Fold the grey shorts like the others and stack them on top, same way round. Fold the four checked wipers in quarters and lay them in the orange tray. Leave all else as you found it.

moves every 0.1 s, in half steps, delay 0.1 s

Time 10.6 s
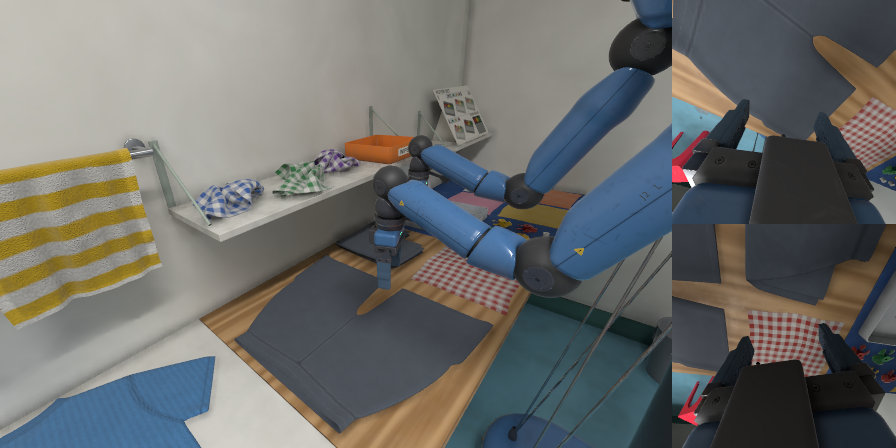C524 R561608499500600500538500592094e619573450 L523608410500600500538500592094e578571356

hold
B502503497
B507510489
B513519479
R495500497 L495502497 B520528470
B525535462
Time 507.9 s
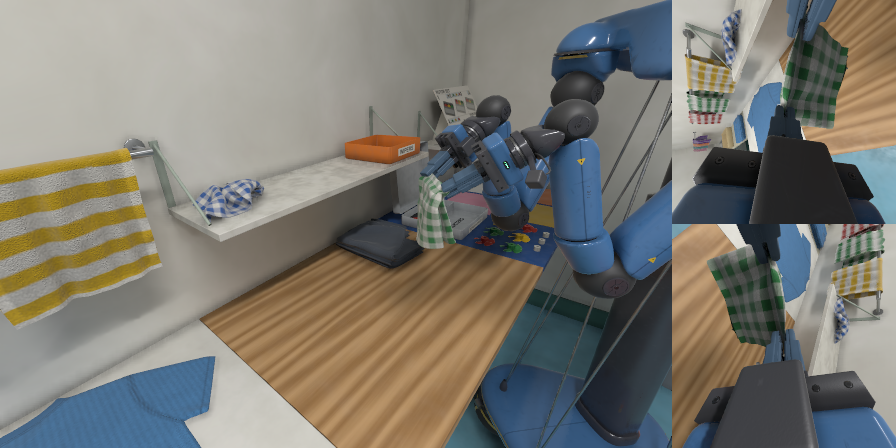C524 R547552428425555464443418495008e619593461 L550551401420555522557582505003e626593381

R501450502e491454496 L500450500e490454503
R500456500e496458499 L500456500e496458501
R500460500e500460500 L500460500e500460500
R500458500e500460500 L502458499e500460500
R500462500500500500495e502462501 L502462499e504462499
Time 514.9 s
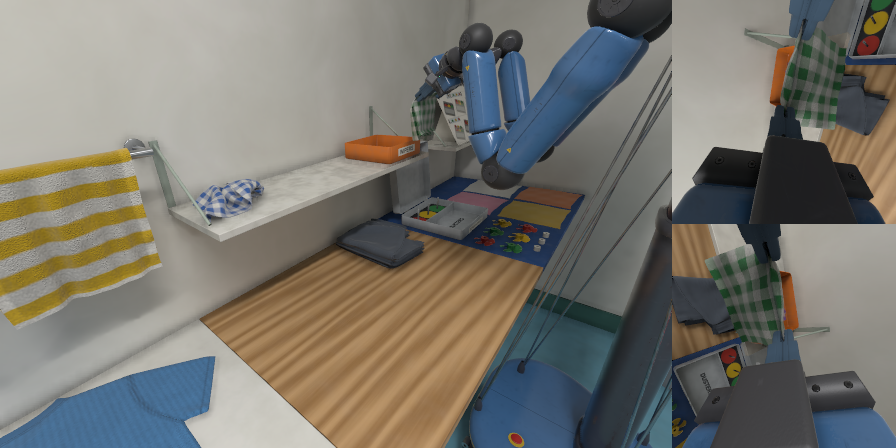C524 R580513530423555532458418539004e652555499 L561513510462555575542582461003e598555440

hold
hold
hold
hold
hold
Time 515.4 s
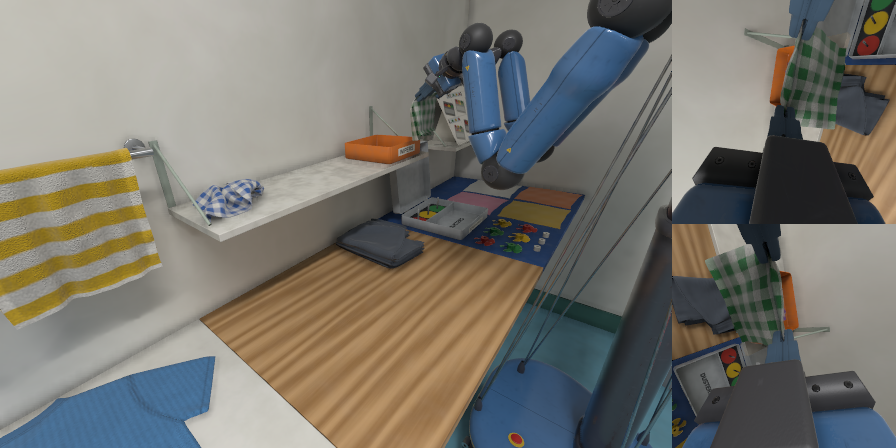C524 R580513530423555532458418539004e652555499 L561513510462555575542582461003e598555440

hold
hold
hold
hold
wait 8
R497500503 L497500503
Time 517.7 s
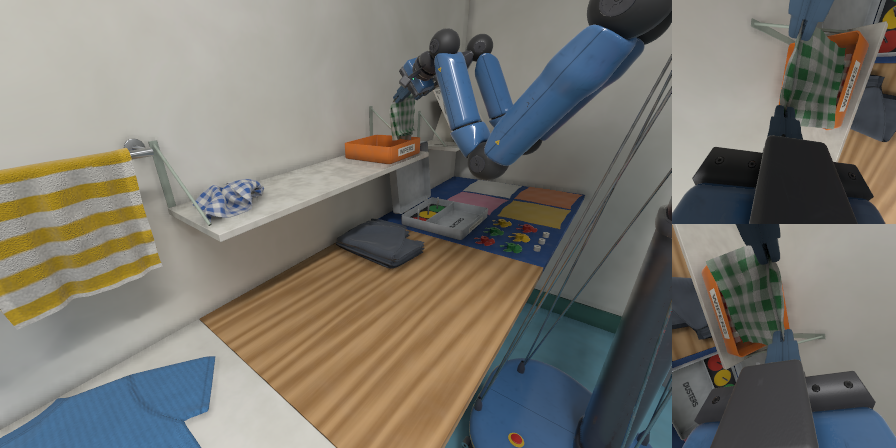C524 R564514544423556531456419540004e646549506 L546514524462556574543581460003e591549446

R469524529495500495500 L469526529497500495500
R475536523494500493500 L475538521494500493500
R482546517492500492500 L481546515491500490500
R489552511489500489500 L487550512489500489500
R490552511488500487500 L490552511489500489500
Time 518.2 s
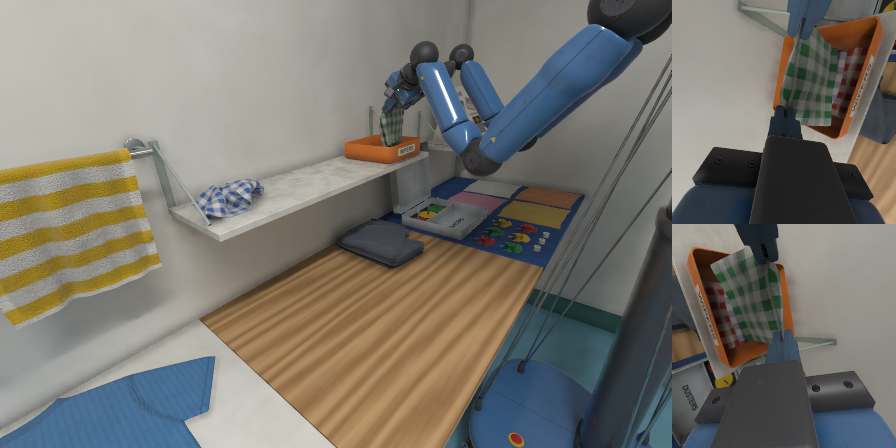C524 R556524550427563527451425545004e644547509 L538524531467563570549575456003e588547447

R487548514488500487500 L487548512489500489500
R482544517489500489500 L481544515489500489500
R480534518491500490500 L480534518491500488500
R483524515494500491500 L481524515491500490500
R489514511494500493500 L488514509
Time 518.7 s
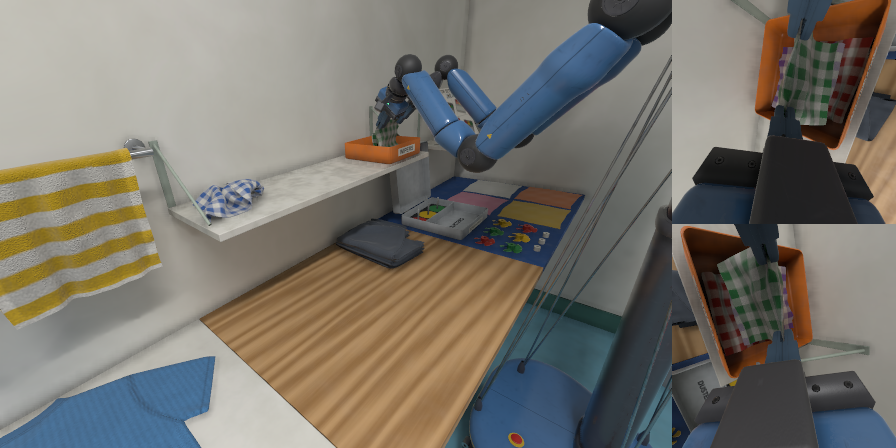C524 R551536555435573520443436551004e642545511 L533536535475573563557564449003e585545449

R494506508 L495506505497500497500
R501502502498500499500 L499500502
hold
hold
hold
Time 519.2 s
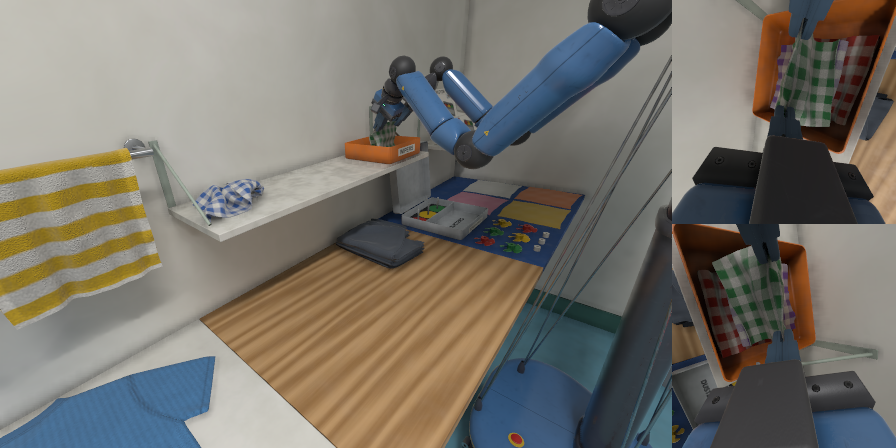C524 R550537556436575518442438553004e641543513 L532537536476575561558561447003e583543450

R496502501499500498500 L498502501498500499500
R495504503499500496500 L495504503
R492506508497500495500 L490508509497500497500
R487510514494500493500 L487512512494500493500
R482518517492500492500 L483516515491500490500
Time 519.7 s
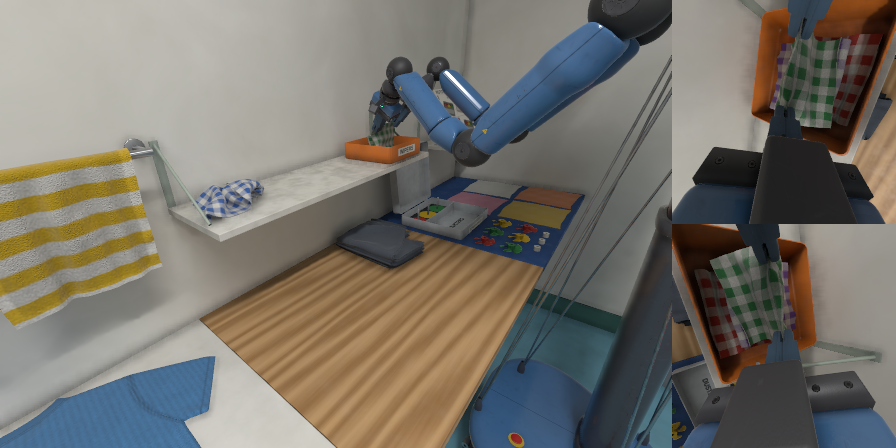C524 R549539557439577516440441554004e639541514 L530539538478577560560559446003e582542451

R479522520489500489500 L480522520489500489500
R477524521488500485500 L477524523486500487500
R477526521485500483500 L475526521485500483500
R479528520485502483500 L476528519485500483500
R480530520485502483500 L480530518485500483500
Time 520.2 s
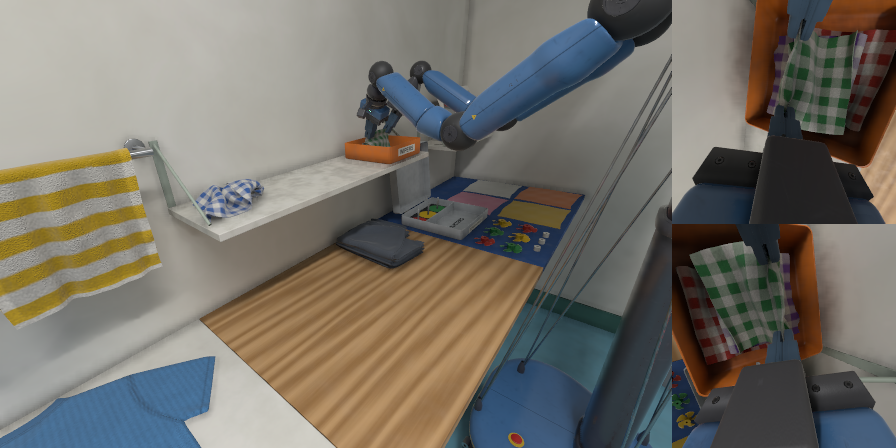C524 R542546563450586506433457560004e633532520 L524546543489586549567543439003e576532458

R484530517483500484500 L483530515485500483500
R487528514485500483500 L485528512485500483500
R489524511488500487500 L489524511486500487500
R492520508491500490500 L491520506489498490500
R497514503494500493500 L497514503494498493500
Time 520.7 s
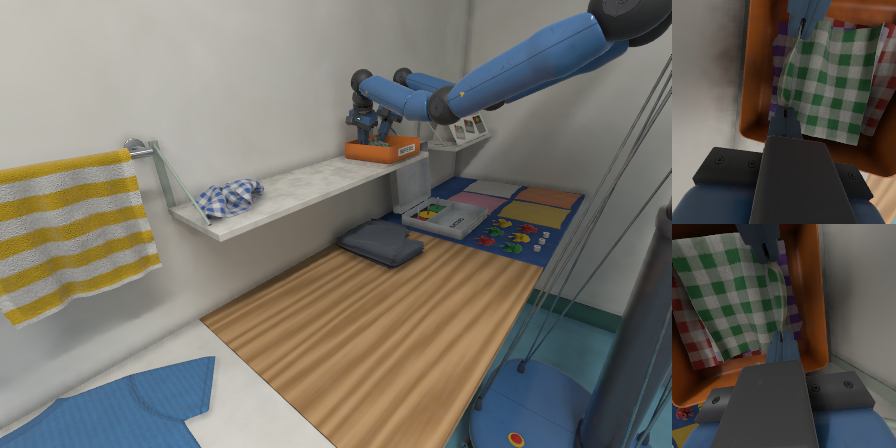C524 R538554567463593494428476565004e625516526 L520554547503593537572524435003e568516464

R500508500497500495500 L500506500497500497500
L501502498
hold
hold
L500500500
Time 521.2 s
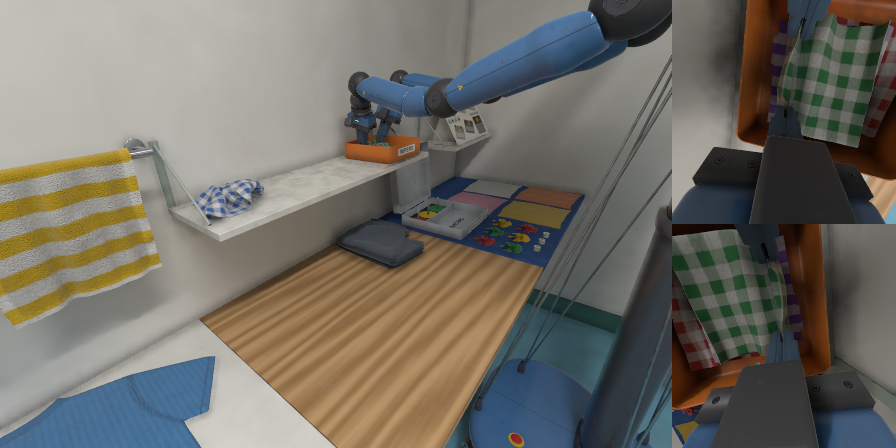C524 R537555568466594492427479566004e623510528 L519555548505594535572521434003e567512466

L500500500499500498500
hold
hold
R502498499
hold
hold
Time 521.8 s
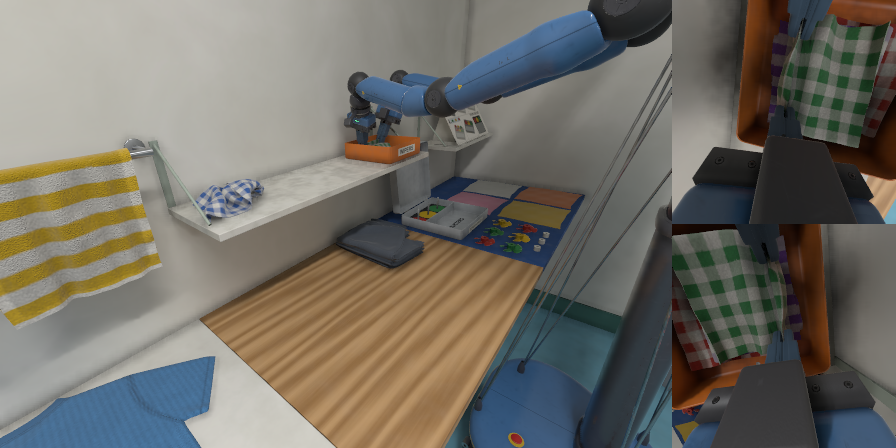C524 R537555568466594492427479566004e623510528 L519555548505594535573520434003e567511466

hold
R499500502501500502500 L496500501501500502500
R495500505 L495500503
R494500508503500503500 L492500508503500503500
R490500511505500505500 L490500509505500505500
R492500508 L491500506503500505500
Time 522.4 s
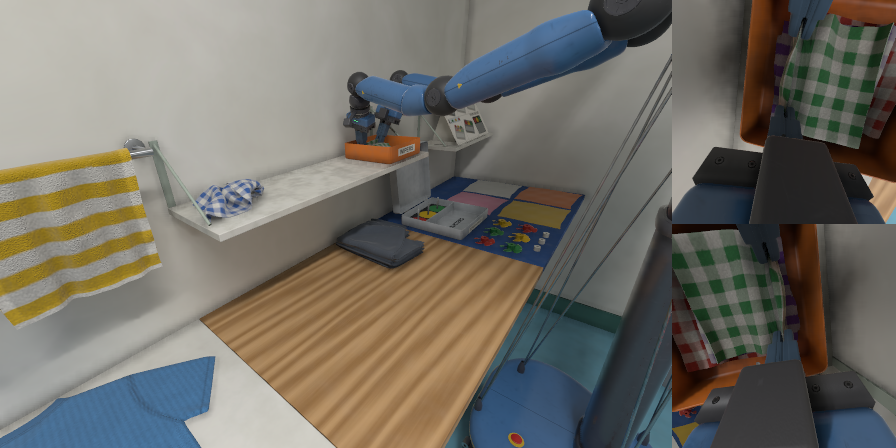C524 R536555569464593493428477565004e623510528 L518555549504593536572522435003e566510466

R493498506503500503500 L493500504
hold
L500498500
hold
hold
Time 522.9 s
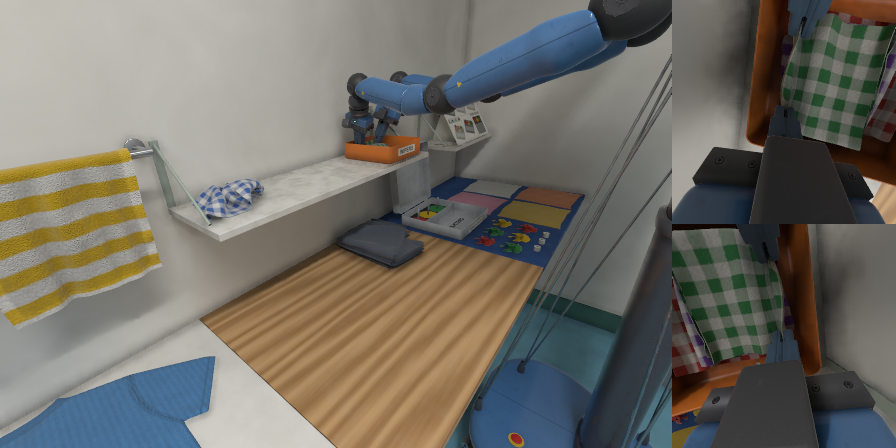C524 R535556570462592495428474565004e623509528 L517556550502593538572525435003e566510467

hold
hold
hold
L502498499
hold
hold
R502498499500500500517 L502500499502500499517
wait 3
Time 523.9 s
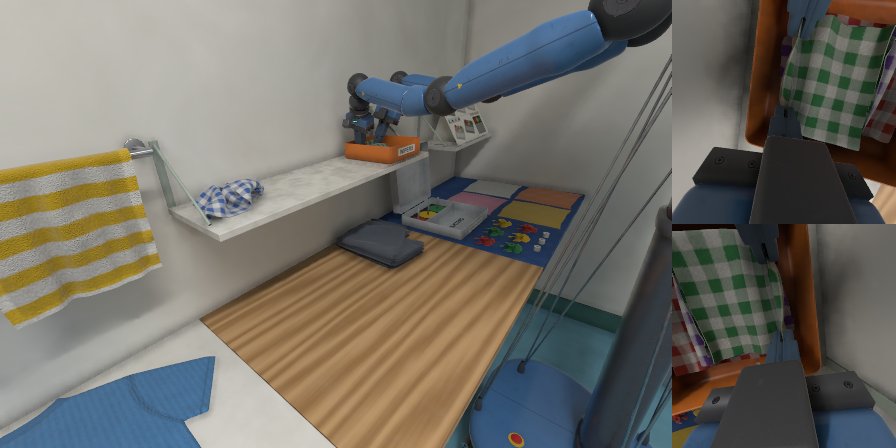C524 R535555570462592495428474565011e623510528 L517556550502592538572526435003e567511466

hold
hold
hold
R499500498
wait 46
R500498500 L499498498
R499494502 L498494501501500502500
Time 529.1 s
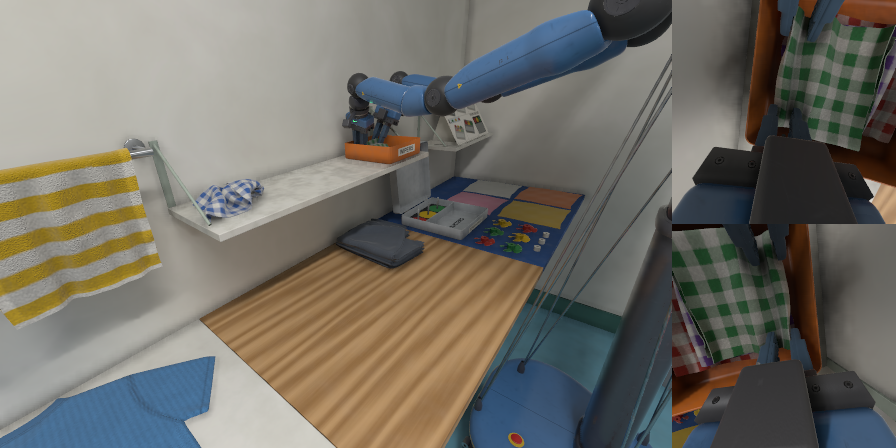C524 R535556570462592495428474565021e623509528 L517556550502592538572526435020e567511466

R497488505502500501503 L497490503501500502503
R497478505503500503503 L495478503503500503500
R499468504503500505504 L494466502505500505504
R501456504506500509500 L496454499506500509500
R506446500511500510500 L500446494509500512507
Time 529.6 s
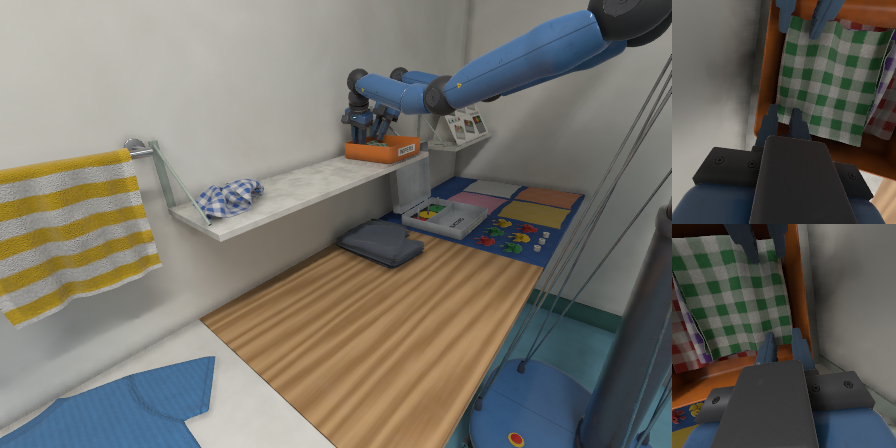C524 R534551571460591497429471564025e623509529 L516551551499591540571529436020e566511466

R515442494514500513500 L507444488512500513500
R521444486512500515504 L515446479514500513500
R528452482512500515500 L522450473514500513500
R532456479514500513500 L525456470512500515504
R536466472514500513500 L528466466512500515500
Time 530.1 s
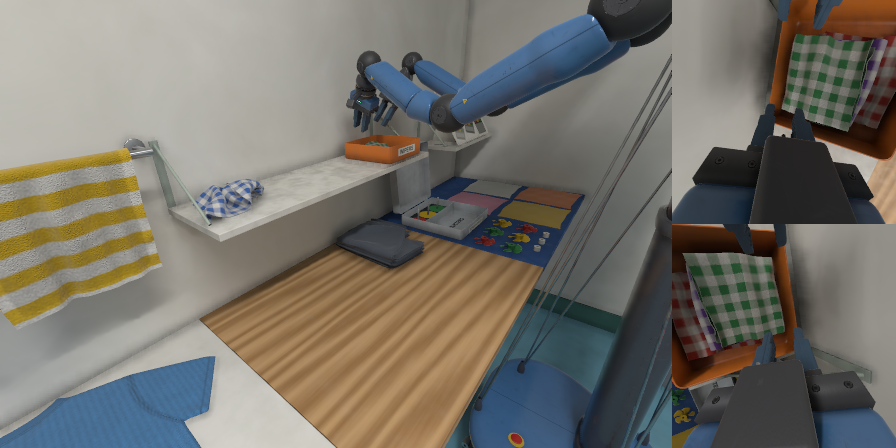C524 R539536569448585507434455560029e628522525 L518536547488585551566545440027e570522462

R539474467512500515504 L531474461514500513500
R540482464510500514500 L532480456511500511500
R540486464509500510500 L531484452509500512500
R540490464508500508500 L529490453509500510500
R538492465508500508500 L527492455508502508503
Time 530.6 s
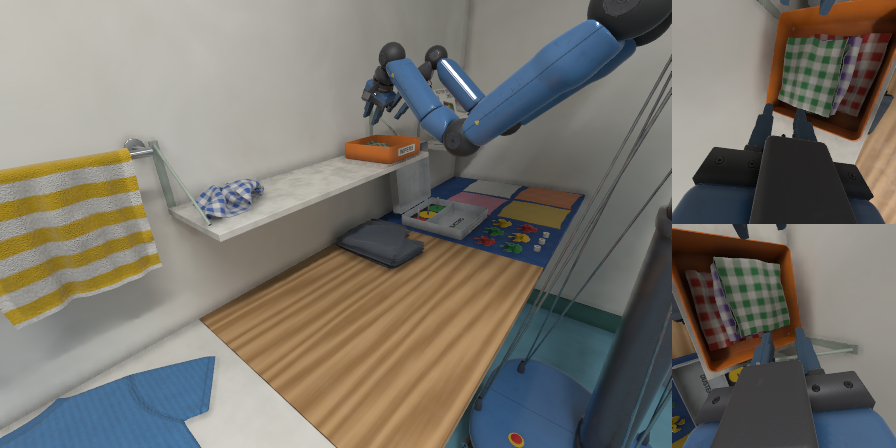C524 R550529561438577517441440554033e636536518 L527529535477577560560560446031e578537454

R531494471508500508500 L523494463506502507500
R523496477505498505500 L519498470505500505500
R515500486503498503500 L511500480503500503500
R510502491 L505500488501500502500
L503500495
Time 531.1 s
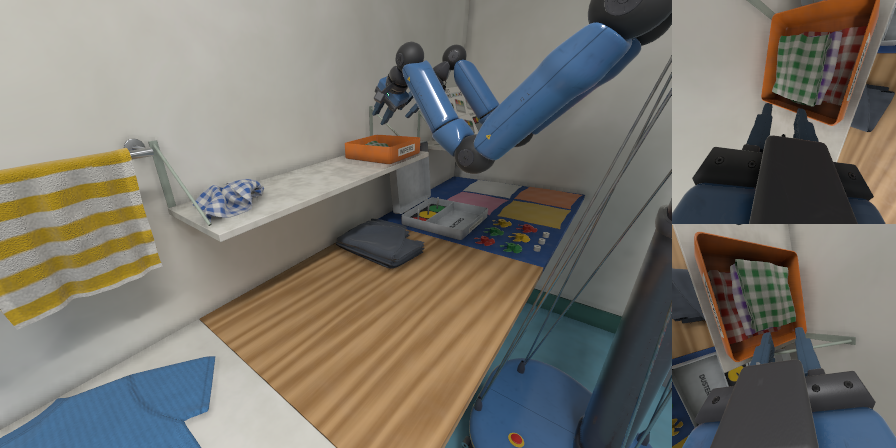C524 R558528553433571521445433550033e643545512 L533528525473571565555566450034e583545447

hold
hold
hold
hold
hold
B500501500
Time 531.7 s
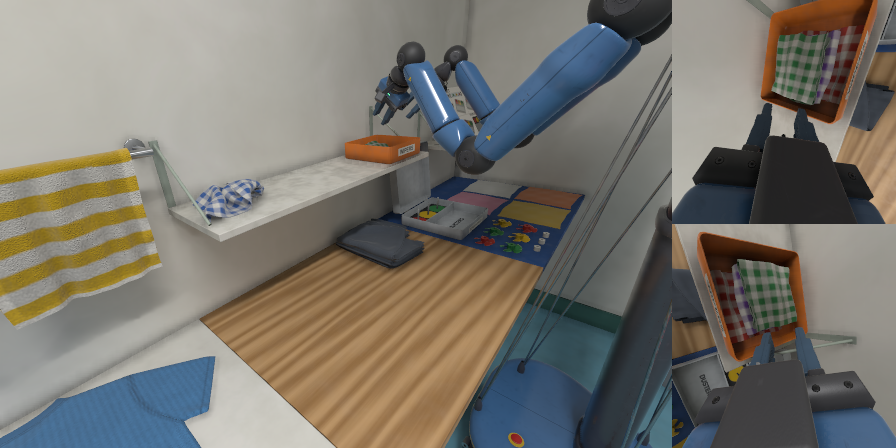C524 R558528553433571521445433550033e643545512 L533528525473571564555566450034e583545446

B500505500
B500511500
B500518500
R496498493 B500523500
L494500491502500499500 B500529500
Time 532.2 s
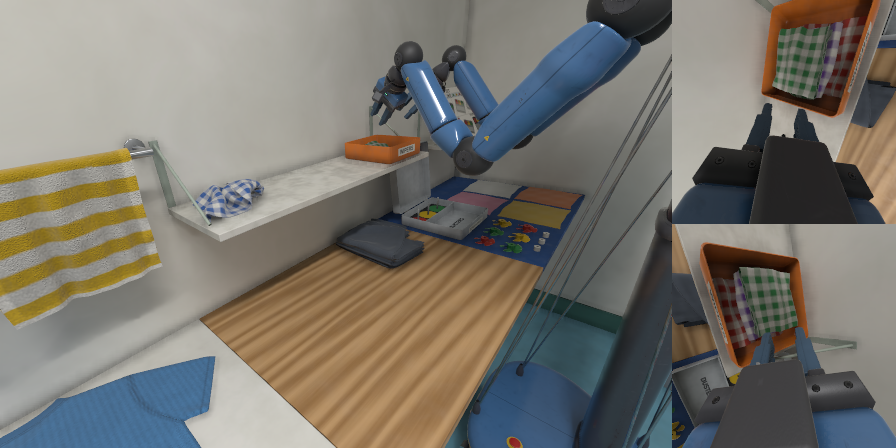C524 R555528550433571521445433550033e640545509 L530528522472572564555566449034e580545443

B500534501
B499538500
B499542500
B500546500
B500550500
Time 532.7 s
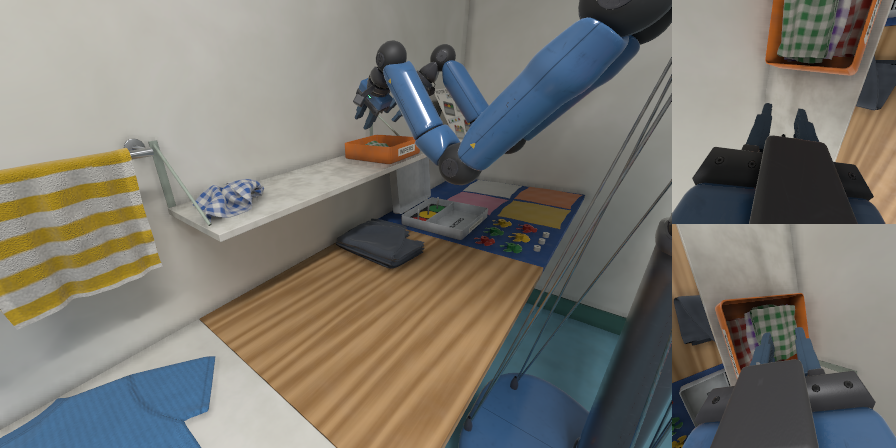C524 R539528531433571521445433550033e623545490 L513528503472571565555567450034e563546424

B500553500
B500556501
B500559501
L499498498 B500560500
B500561500
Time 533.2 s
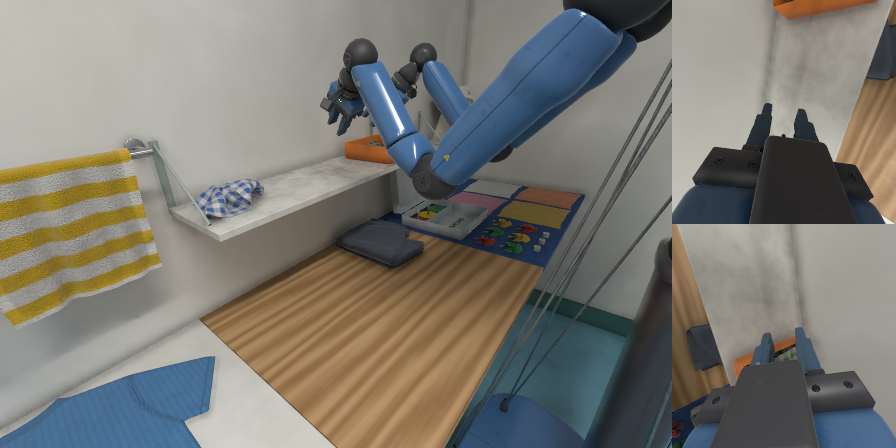C524 R519528510433571521444433550033e606545472 L494528482472571565555567450034e546546405

B500562500
B500563500
L500500500 B500562500
B499560501
B499559501
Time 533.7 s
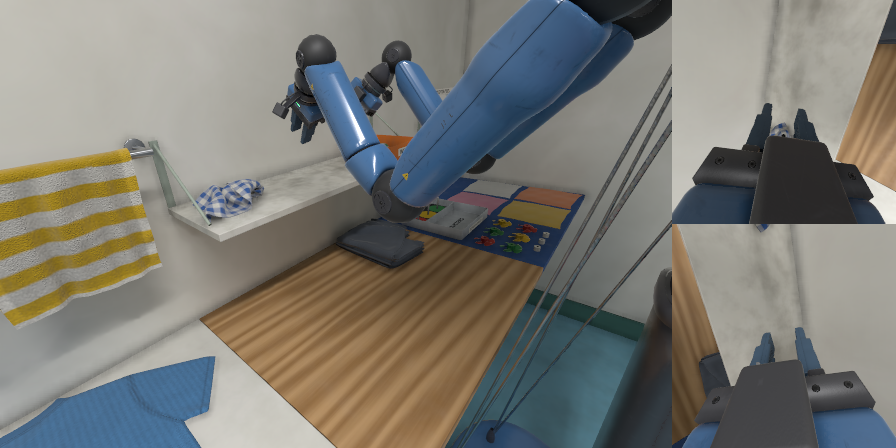C524 R495528484433571521444433550033e583545446 L470528456472571565555567450034e523546380

B500557500
B500555500
B500551500
B500548500
B500544500
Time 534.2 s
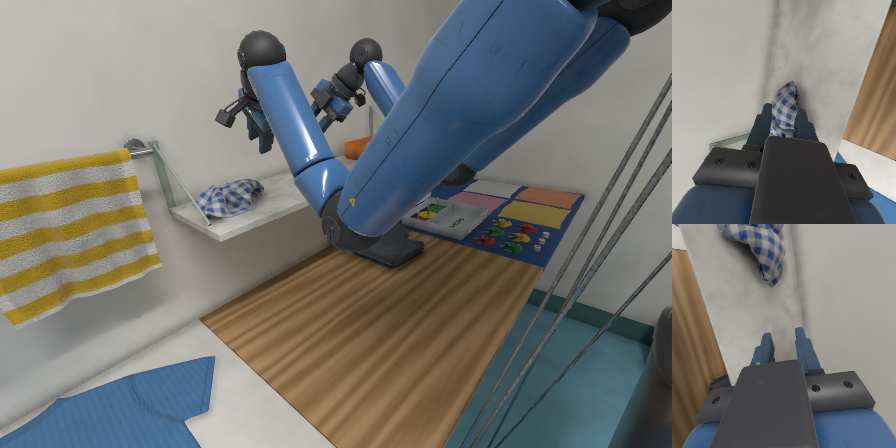C524 R474528461433571521444433550033e561545422 L449528433472571565555567450034e502546356

B500540501
B500535501
B500530500
B500525500
B500519500
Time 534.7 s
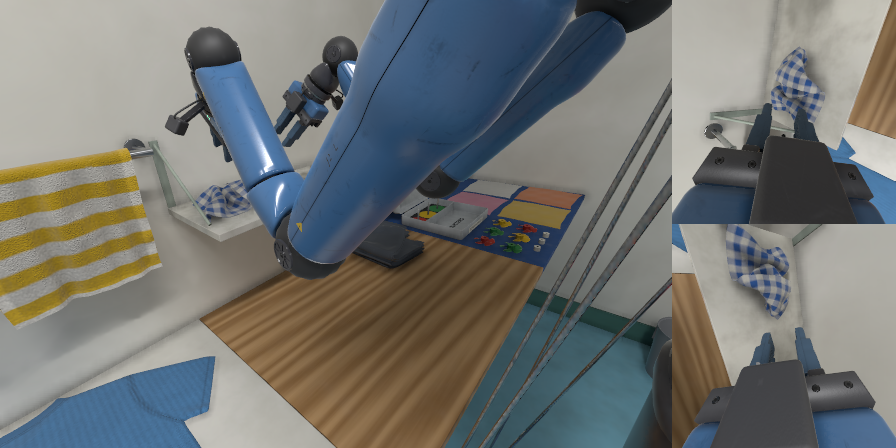C524 R460528445433571521444433549033e547545406 L435528417472571565556567450034e487546340

B500513500
B500508500
hold
hold
hold
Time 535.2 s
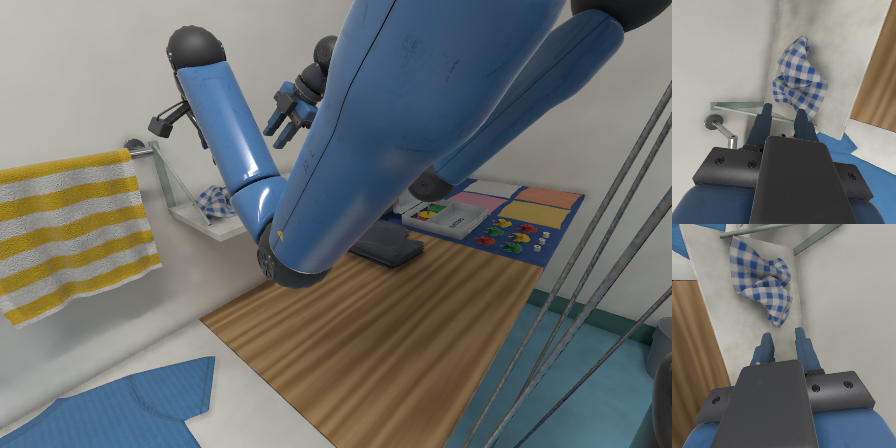C524 R457528442433571521444433549033e542545402 L432528414472571565556567450034e483546335

R503500503
R503500503 B500501502
R505500505500502500500 B499501504
R508498508500504500500 B499501506
R511498511 B499500508
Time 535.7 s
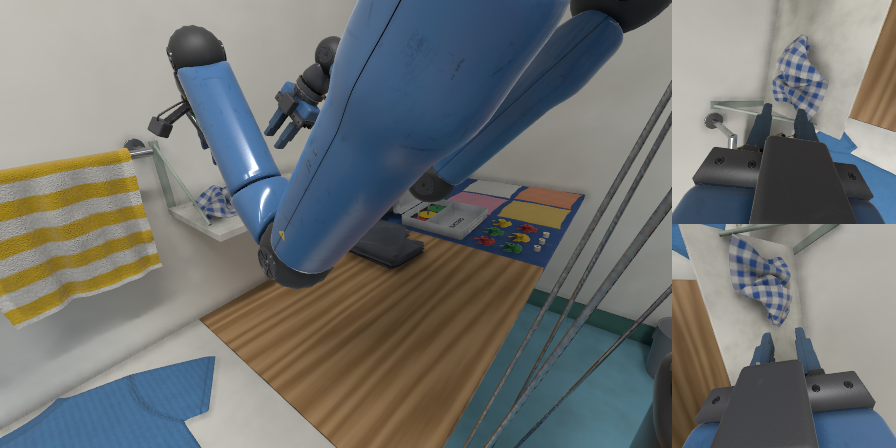C524 R457528442433571521444433550033e542545402 L431528413472571564556567451034e483546335

R517498516500504500500 B498500510
R520500521500506500500 B498500511
R521500525500506500500 B498500512
R521498525500506500500 B498500514
R524498527500506500500 B497500516
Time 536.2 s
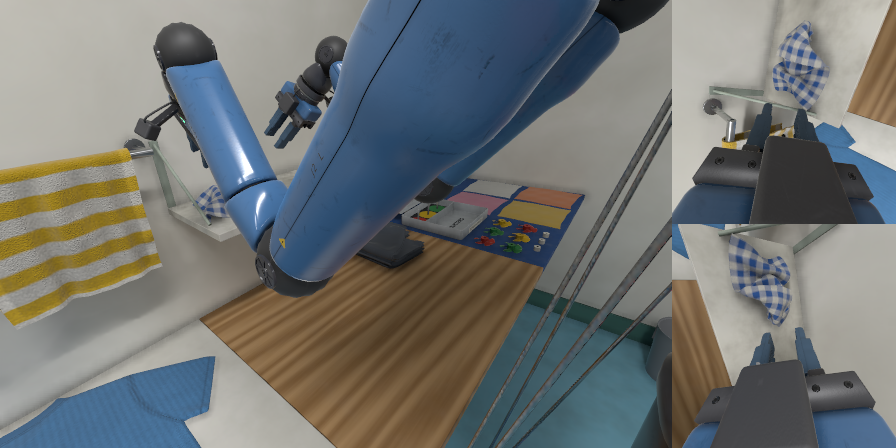C524 R458528442433571521445433550033e542546402 L428528406469571563558567453034e483546331

R526500528500506500500 B497500517
R530500533500508500500 B497500518
R532498535500508500500 B497500519
R533498537500508500500 B496500520
R533500539500508500500 B496500521
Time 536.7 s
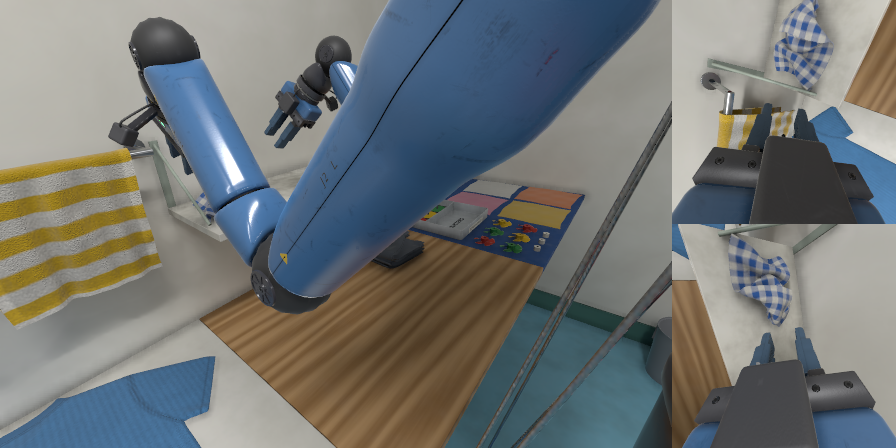C524 R458528442433571521445433550033e541547402 L424528394465571561561567457034e483546323

R536500540502510499500 B496500522
R536500540502510499500 B496500523
R536500540500510500500 B496500523
R538498541500510500500 B496500523
R538498541500510500500 B496500524
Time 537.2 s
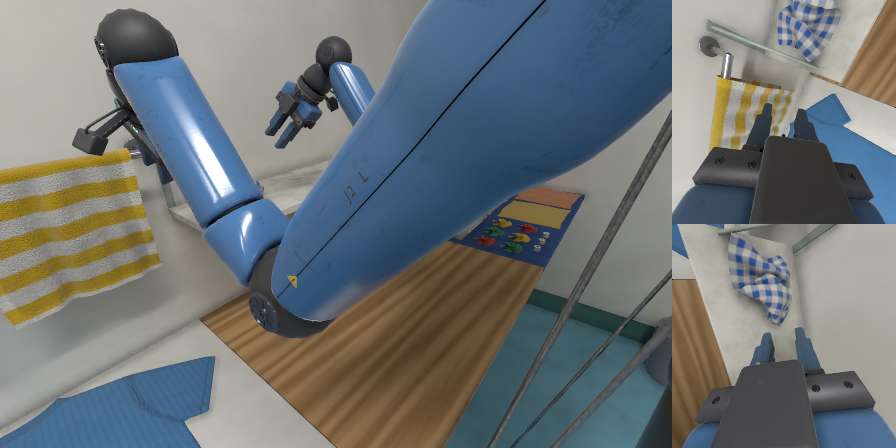C524 R458528443433571521445433550033e539548402 L419528378459571557565567463034e485546312

R536500542500508500500 B496500524
R536500542500508500500 B496500523
R536500542500510500500 B496500523
R536500540500510500500 B496500523
R535498538500510500500 B496500522
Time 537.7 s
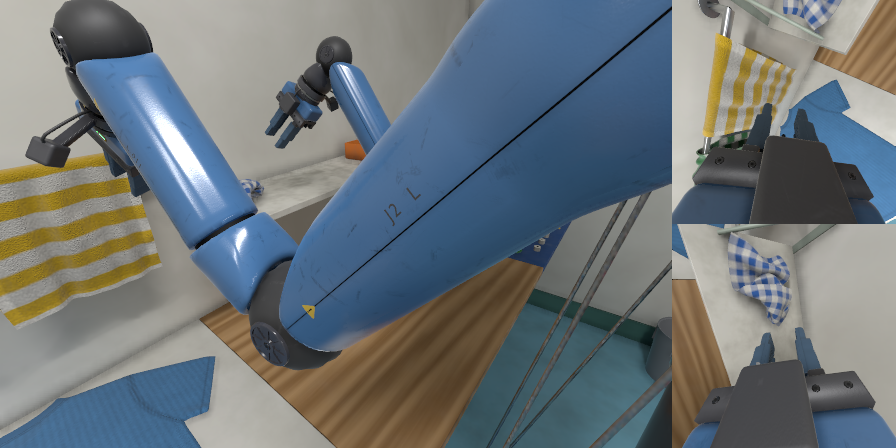C524 R458528443433571521445433550033e538549402 L416528364454571553568567469034e487546305

R535498538500510500500 B496500521
R533500537499508498500 B497500520
R530500535499508498500 B497500520
R528500534500508500500 B497500519
R527500530500508500500 B497500517
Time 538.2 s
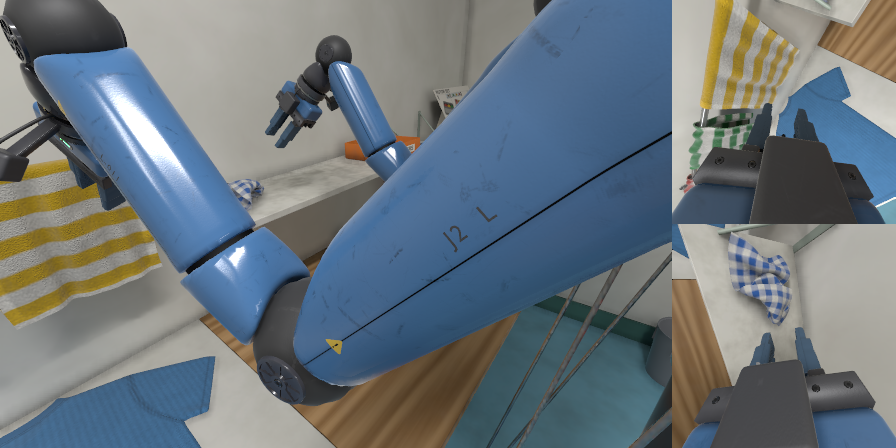C524 R458528443433571521445434550033e536549402 L414528350450571550570567475034e490546297

R526498526502506499500 B497500515
R524498527502506499500 B497500515
R521500523500506500500 B498500513
R518500520 B498500511
R515500517500504500500 B498500510
